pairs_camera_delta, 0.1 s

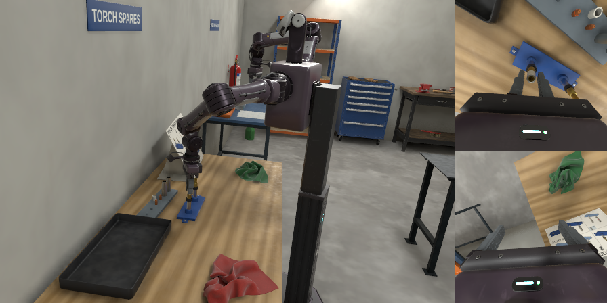R 155 -369 2176, -7 95 31, -40 26 -88, 110. L -159 159 1562, -8 95 30, -28 -31 91, 26. Base. Camera 775, 7 -95 -32

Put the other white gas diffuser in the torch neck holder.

R: position x=+0 y=+0 z=+0 rotation rx=+0.0 ry=+0.0 rz=+0.1 | L: position x=-1 y=-3 z=-1 grip=+6 | base forward=+0 left=+0 turn_left=+0.0
